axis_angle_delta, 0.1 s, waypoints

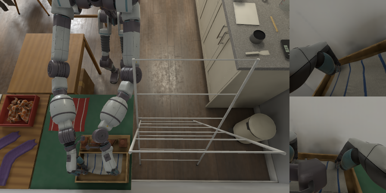R 1114 23 40, 38 49 -79, 92 -15 35, 0, tips 16 47 154, 26 61 154, 9 56 79. L 1100 212 44, 41 32 -85, -75 -41 -52, 0, tips 19 -46 154, 26 -65 155, 9 -56 78. Base. Camera 1060 394 1210, -37 -4 -93, -9 100 -1

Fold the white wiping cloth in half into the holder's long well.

right position: 0.6 -0.1 -0.4; rotation: -0.61 -0.37 -0.70 0.4; thumb: 0.6 1.8 -0.5; index: 0.2 -1.3 -0.5; middle: 0.0 -0.1 0.2
left position: 0.6 0.1 -0.4; rotation: -0.39 -0.66 -0.65 0.4; thumb: 0.3 -1.5 -0.5; index: 0.2 1.4 -0.5; middle: 0.0 0.0 0.0
base: 0.1 0.0 0.0
